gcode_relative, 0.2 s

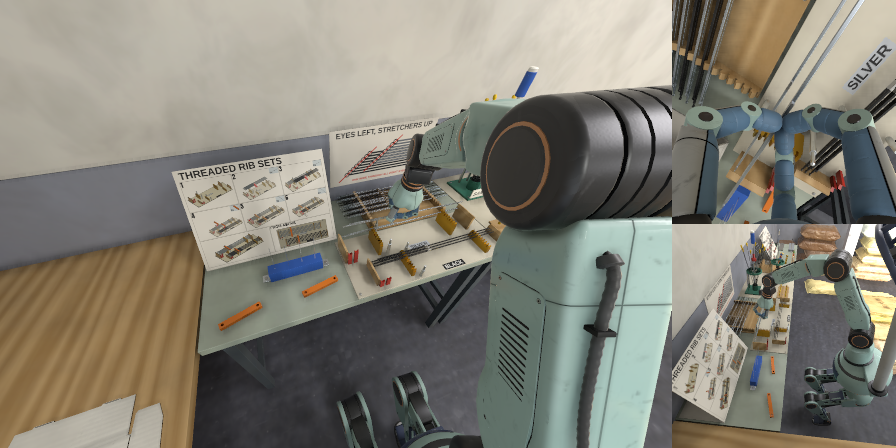R 524 -156 99, 22 0 -98, -98 -1 -22, 1, tips 0 -11 132, 6 4 133, -7 4 132. Base. Head -18 45. Camera 86 185 586, 67 -22 -71, -31 -95 0

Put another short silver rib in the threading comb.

G91 G1 X2.6 Y0.1 Z-2.0 A3.7 B0.3 C-1.0 S0.2
